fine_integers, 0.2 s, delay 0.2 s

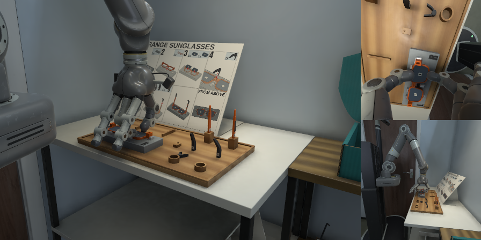R 402 -128 47, 0 -1 -100, -99 16 0, 28, tips 0 -27 158, 30 124 157, 0 24 160, -30 124 157. Camera -272 -459 305, 91 29 -29, 31 -95 1
40155,-12795,4670,20240,-23896,109,2788,0,-2696,15780,3034,12437,15704,0,2422,16019,-3034,12421,15721

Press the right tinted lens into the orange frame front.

40217,-12558,4932,22502,-21621,-2,1636,0,-2290,15780,3034,12393,15734,0,1668,16017,-3034,12413,15726
